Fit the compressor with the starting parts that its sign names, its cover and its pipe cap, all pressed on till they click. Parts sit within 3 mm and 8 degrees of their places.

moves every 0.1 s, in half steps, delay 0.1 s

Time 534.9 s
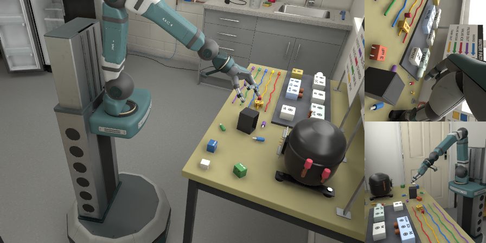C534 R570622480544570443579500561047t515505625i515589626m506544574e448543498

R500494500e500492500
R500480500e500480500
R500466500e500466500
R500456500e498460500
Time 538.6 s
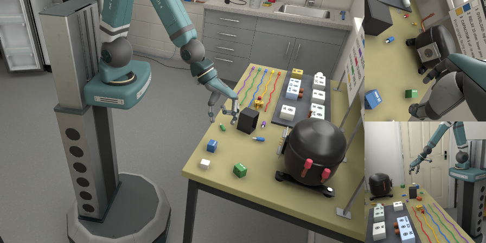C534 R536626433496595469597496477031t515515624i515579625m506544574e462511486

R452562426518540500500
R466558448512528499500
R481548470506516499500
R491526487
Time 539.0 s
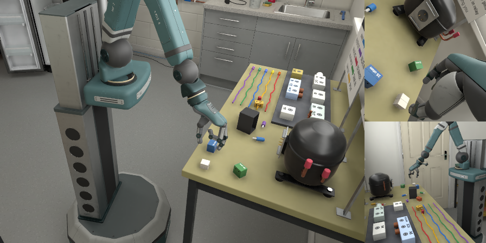C534 R528639422491598482588500453031t515515624i515579625m506544574e469515476

R494508495
hold
hold
R500500498
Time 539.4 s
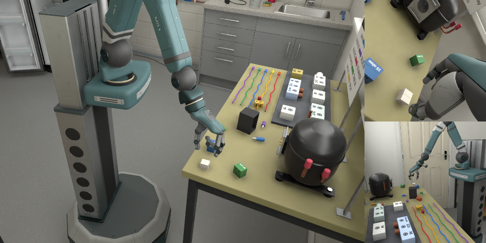C534 R527641421490598482588500452031t515515624i515579625m506544574e469516475

hold
hold
R500500498
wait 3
R500520498500500500500t500503500i500498500
R498540496t500505500i500496500m500500498
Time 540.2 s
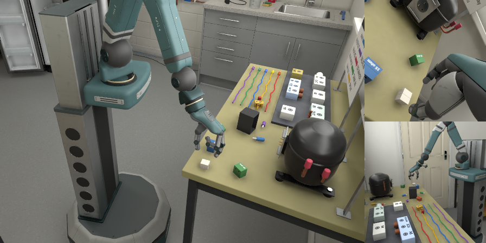C534 R527642420490598482588500452031t515515624i515578625m506544574e470516473

R498550496t500502500i500498500m501500500
R498548496t500504500i500496500m500500498
R498536498t500500501i500499500m500500501
R498522498500500500500i499500500
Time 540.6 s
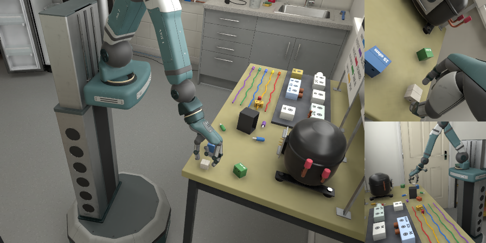C534 R527652419490598482588500452025t515519624i515574625m506544573e476521467

R498510500t500499500i500501500
Ri500501500
R500500500
hold
Rt500505500i500495500
hold
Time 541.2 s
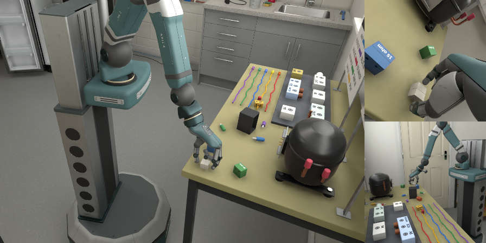C534 R527653419490598482587500452026t515518624i515575625m506543574e477522466

Rt500505500i500495500
Rt500504500i500495500
Rt500504500i500495500
Rt500504500i500495500
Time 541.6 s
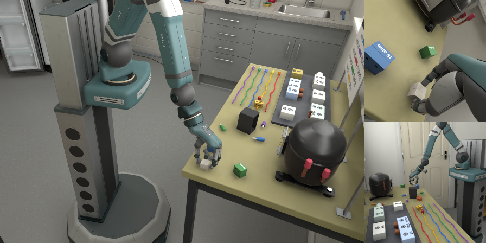C534 R527653419490598482587500452017t515524624i515569625m506543574e477522466

Rt500504500i500495500
Rt500505500i500495500
Rt500503499i500497499
Rt500503499i500496499m500500498
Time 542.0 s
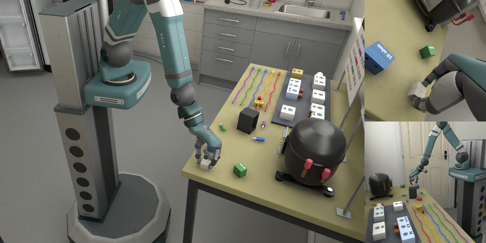C534 R527653419490598482587500452013t515527625i515566626m506543574e477522466

R500500500498498500500m500500497
R500500502494490503500t500506499i500494499m500500497
R500502504487480507500i501495499m500500497
R500502504479472508500
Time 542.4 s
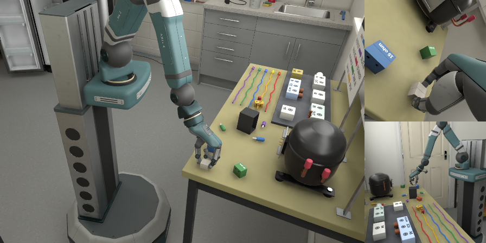C534 R526653419489597478590500456013t515527624i515565626m506544571e477522467

R499502506473466509500
R499504506469464509500
R499504506467466508500
R499504506473474505500
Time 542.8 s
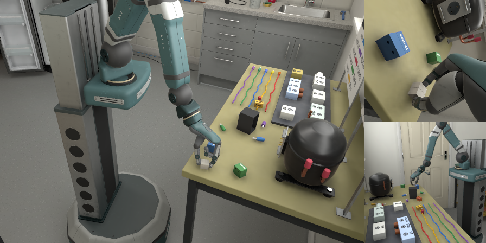C534 R526653420491589456598499479012t515527624i515565626m506544570e479523467

R500504504479482504500
R500502502488490503500
hold
R500502500500500500500
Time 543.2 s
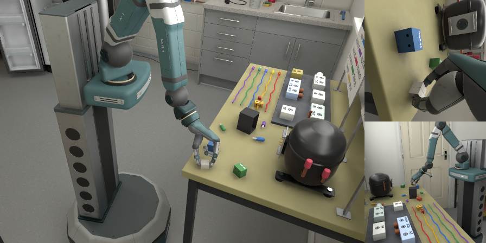C534 R526654420495583444600500491012t515528624i515566626m506544570e481524466

hold
Rt500503499i500496499m500500499
R500500500t500501500i500499500
R500498500t500499500i500501500m500500501
Rt500497500i500503500m500500501
R500498500t500495500i500505500
R500488504t500490500i500510500m500500502
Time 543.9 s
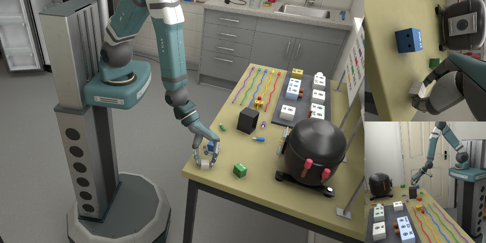C534 R526653420495583444600500491015t515525624i515568626m506544570e480523466

R501470508500498500500t500493500i500507500
R500446514t500496500m500500502
R500426516500496500500m500500503
R501428510
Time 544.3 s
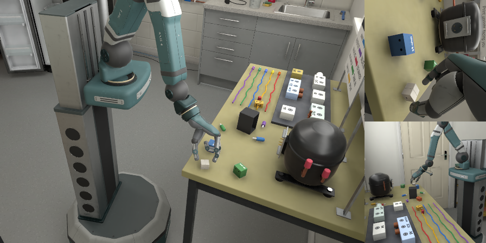C534 R527645422496583444600500492027t515518624i515576626m506544572e472517474

R500442504
R500468500
hold
hold
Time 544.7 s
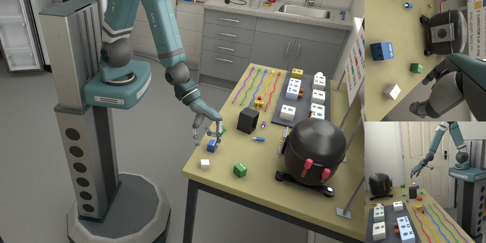C534 R527635423496583444600500493027t515518624i515576626m506544574e466513480

hold
R500500500 B504500500
B516500500
B532500500
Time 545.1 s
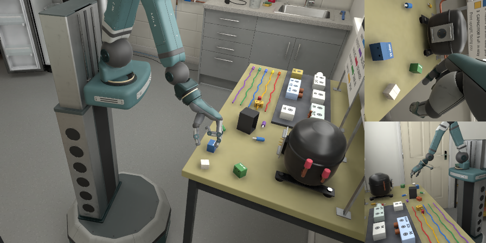C534 R527635423496583444600500493027t515518624i515576626m506544574e468513480

B545500500
R504502498 B548500500
B543500500
B530500500
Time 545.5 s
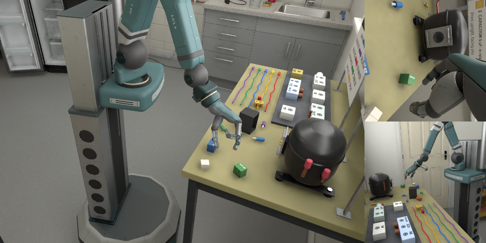C534 R546635420496583444600500493027t515518624i515576626m506544574e487513477

B513500500
hold
hold
hold
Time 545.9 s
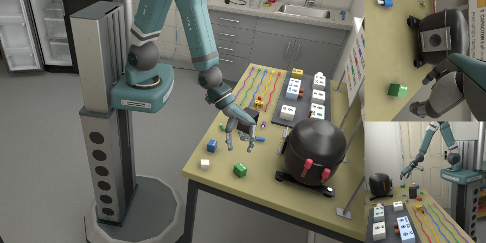C534 R551635419496583444600500493027t515518624i515576626m506544574e490513476

hold
hold
hold
R496502500503496512500
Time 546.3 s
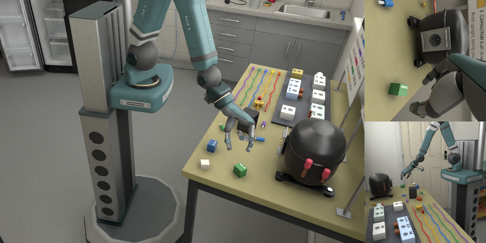C534 R551635419496583444600500493027t515518624i515576626m506544574e490513476

R492502499507490525500
R490502499512484536500
R488502501515480542500
R488504501517476544500
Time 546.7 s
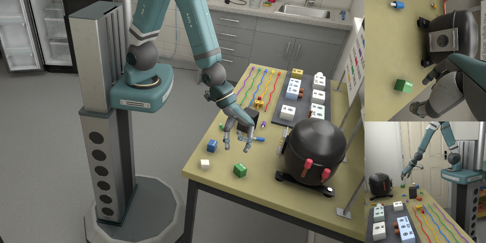C534 R549636419484584448598520503027t515518624i515576626m506544574e490513476

R486504498519474544500
R486504498521474543500
R486504498522474541500
R486504500524474539500
